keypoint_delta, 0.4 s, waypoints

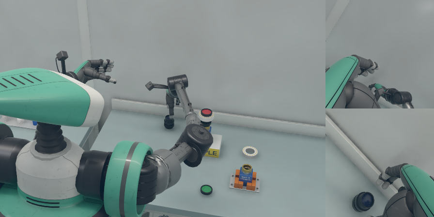R 46 1038 1490, 0 100 -1, -3 1 100, 60, tips 15 9 124, 24 84 125, 6 84 125, -10 40 66, -21 39 59. L -161 752 1301, 96 20 17, 17 1 -98, 96, tips 15 12 123, 21 -106 124, 4 -106 125, -13 -107 122, -28 -104 102. Base. Camera 1126, 1 57 82, 100 -1 0

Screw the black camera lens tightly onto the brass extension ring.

R495514502501499496500500505t500500500i500500500m500500500r500500500l499500500 L500500500 B500500500
